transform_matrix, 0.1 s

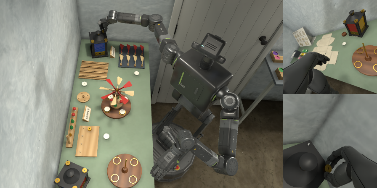R 25 -867 178, 1 0 -100, -9 -100 0, 15, tips 14 32 124, 24 63 125, 6 61 124, -10 40 59, -21 39 54. L 482 203 287, 0 0 -100, -100 0 0, 96, tips 15 12 123, 21 -106 124, 4 -106 125, -13 -107 122, -28 -104 102. Base. Camera 939 374 1521, -45 -37 -81, -74 67 10
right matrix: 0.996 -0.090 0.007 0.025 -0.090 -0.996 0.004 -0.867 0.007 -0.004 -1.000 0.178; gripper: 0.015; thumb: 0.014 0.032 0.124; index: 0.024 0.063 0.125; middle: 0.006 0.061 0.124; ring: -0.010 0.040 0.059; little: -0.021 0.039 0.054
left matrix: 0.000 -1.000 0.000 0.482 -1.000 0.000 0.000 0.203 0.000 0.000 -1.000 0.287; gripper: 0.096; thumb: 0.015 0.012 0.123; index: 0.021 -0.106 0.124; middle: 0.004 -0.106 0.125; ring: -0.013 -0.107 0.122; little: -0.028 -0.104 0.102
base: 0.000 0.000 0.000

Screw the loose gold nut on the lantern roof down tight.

right matrix: 0.831 -0.556 -0.001 0.027 -0.556 -0.831 -0.001 -0.867 -0.001 0.001 -1.000 0.177; gripper: 0.000; thumb: 0.018 0.051 0.117; index: 0.022 0.053 0.122; middle: 0.005 0.054 0.121; ring: -0.010 0.041 0.058; little: -0.020 0.039 0.053
left matrix: 0.000 -1.000 0.000 0.483 -1.000 0.000 0.001 0.203 -0.001 0.000 -1.000 0.287
